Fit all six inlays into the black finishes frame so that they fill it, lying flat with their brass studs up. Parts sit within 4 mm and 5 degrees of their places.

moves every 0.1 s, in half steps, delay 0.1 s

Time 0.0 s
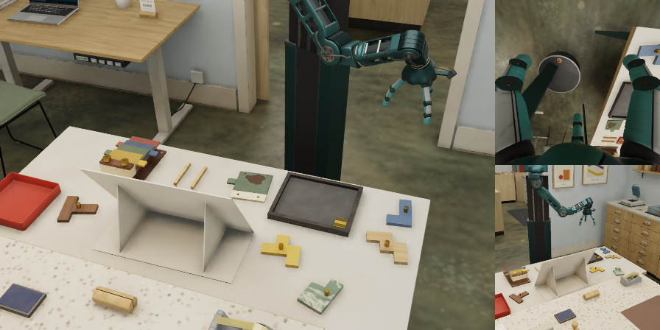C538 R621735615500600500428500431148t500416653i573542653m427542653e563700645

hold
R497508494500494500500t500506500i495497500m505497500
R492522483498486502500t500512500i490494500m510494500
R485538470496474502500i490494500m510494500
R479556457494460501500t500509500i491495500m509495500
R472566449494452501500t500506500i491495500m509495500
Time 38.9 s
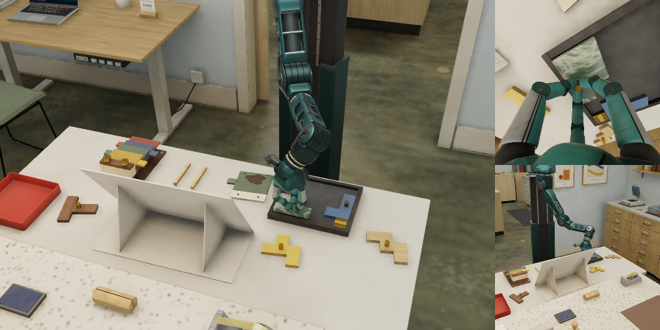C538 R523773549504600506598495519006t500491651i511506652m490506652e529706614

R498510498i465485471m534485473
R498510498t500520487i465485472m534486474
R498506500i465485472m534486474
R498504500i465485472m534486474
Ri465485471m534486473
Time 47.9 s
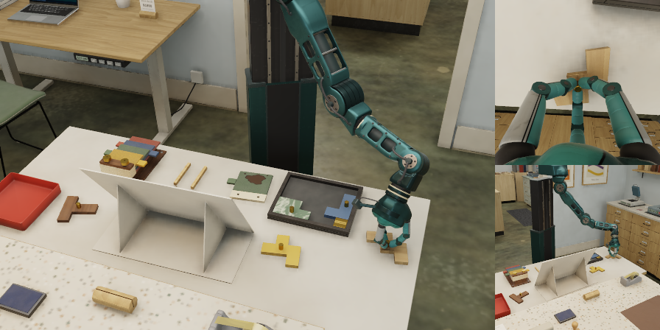C538 R585779515500600500572500569006t500490651i509505652m488507652e559702577

R500442500
R498420498t500517490i476486482m524487483
R491402493t500519488i473485479m527485480
R485392488502498502500t500522487i470483476m529483477
R486388482500496502500t500523485i469482474m531483475
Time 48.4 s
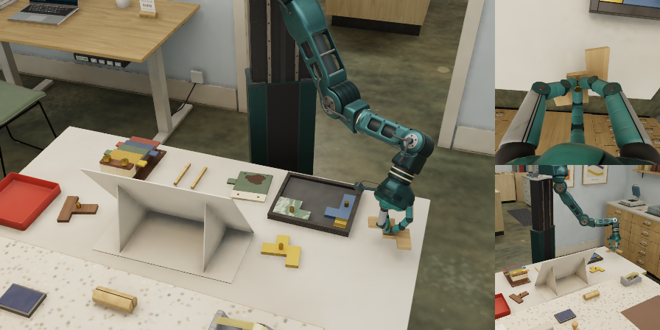C538 R584761514500600499572500569006t500490651i509505652m488507652e557704579

R488388479500494502500
R488386479498494502500
R490386479498494502500
R492386481496494502500
R490384481494496501500
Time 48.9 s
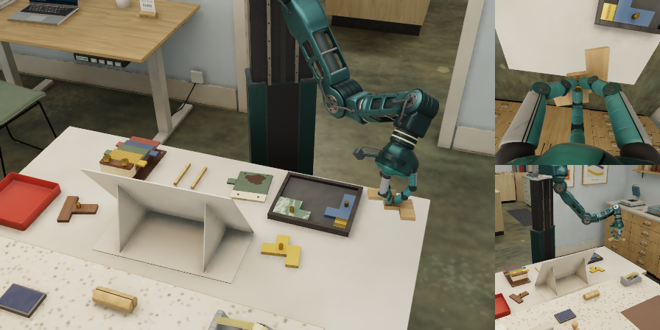C538 R581730508499600498568503573006t500491651i509505652m488507652e559699572

R492386481492494503500
R496388479487494505500
R506390479486494502500
R516392480484494502500
R522406484484496502500
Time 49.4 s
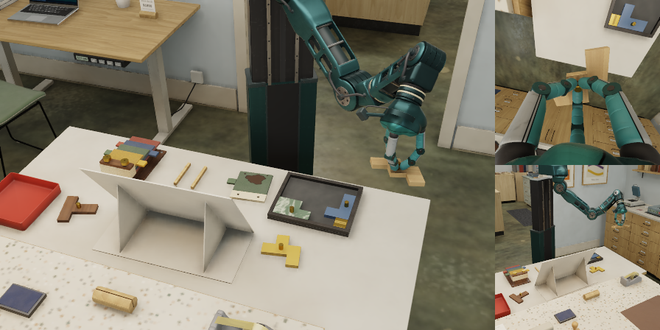C538 R580698503497599487564511576006t500491651i509505652m488507652e565687563

R521424488484498500500
R517448492488498501500
R511468493492500499500
R504484496496500500500
hold
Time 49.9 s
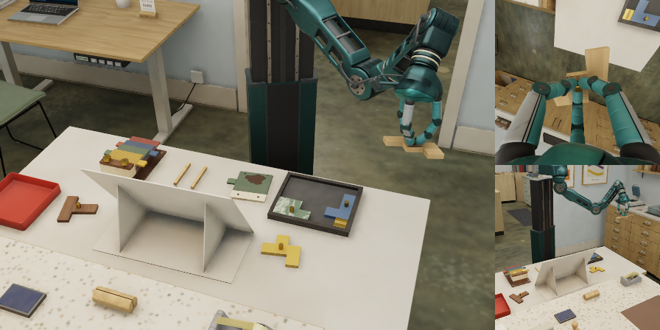C538 R585680499497597475562521575006t500491651i509505652m488507652e571678561

hold
hold
Rt500522486i469483475m531483474 B495500495
B486500487
R500498504 B476500479
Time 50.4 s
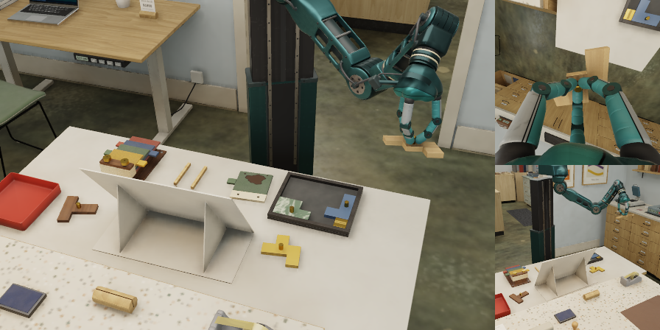C538 R583680499496597475563522574006t500490651i509505652m488507652e571678561

R497494510 B466501471
B457501463
B450502457
R500496504 B444502450
Ri469484475m531483474 B439503445
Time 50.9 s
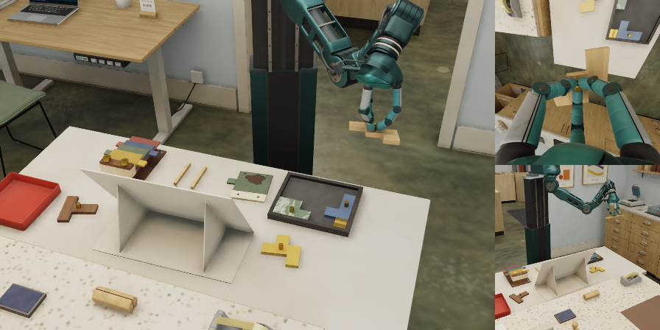C538 R563679515493597475573522565006t500490651i509505652m488507652e561678576

R500500502 B435503442
R500498504 B433504440
Ri469484475m531483474 B433504440
Ri469484475m531483474 B434504441
Ri469484475m531483474 B436503444
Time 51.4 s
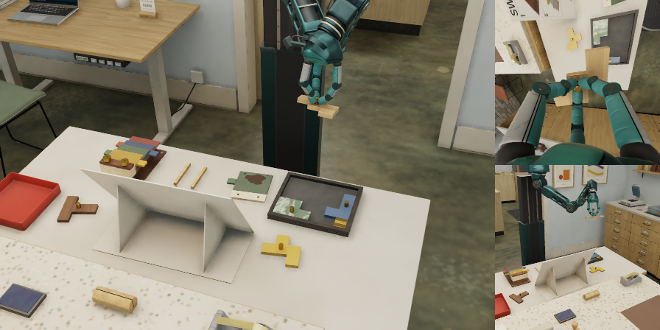C538 R534679546488597478586522547006t500490651i509505652m488507652e546678604

Ri469484475m531483474 B440503448
Ri469484475m531483474 B446503452
Ri469484475m532483474 B453502458
Ri469484475m532483474 B461502466
R501502494i469484475m532483474 B470501473
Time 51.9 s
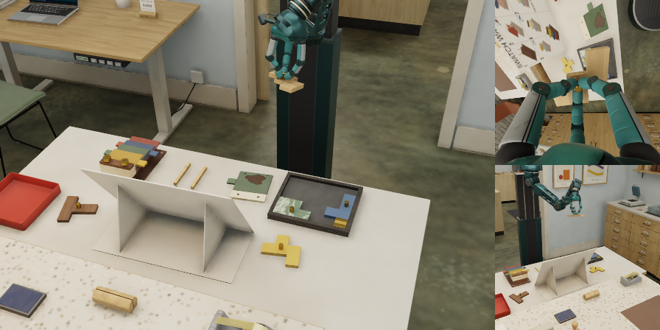C538 R517679576484597480593522530006t500490651i509505652m488507652e539678632

Ri469484475m532483474 B479501482
R503504492i469484475m532483474 B489501491
R501502494i469484475m532483474 B499501496
Ri469484475m532483474 B509501496
Ri469484475m532483474 B519501492
